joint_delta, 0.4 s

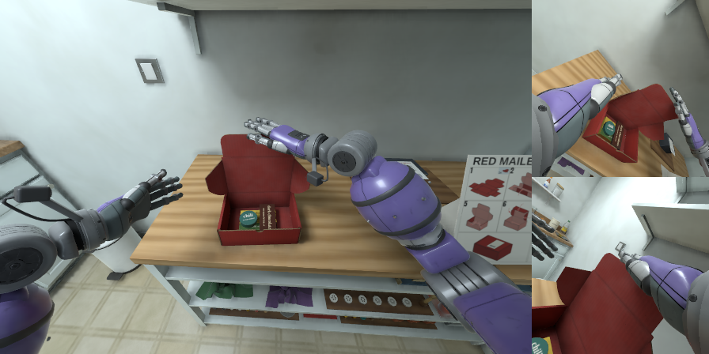R joints 62 31 -31 113 51 -50 4, 569 -28 238, 44 42 -79, 57 55 61, 28, tips 55 104 75, 27 144 97, 4 151 106, -18 145 97. L joints 17 33 15 137 65 -63 84, 434 158 226, 26 -95 -18, -89 -31 33, 30, tips 55 -104 75, 27 -143 97, 4 -153 102, -17 -141 103. Torso joints 463. Base. Head -3 39. Camera 157 -4 501, 78 -4 -63, -5 -100 0

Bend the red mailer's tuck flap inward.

R452515507555470502524500t500500500i500500501m500503496r500500500 L500500500500500500500501t500500500i500499500m500500500r500495494 B500500500 E500500
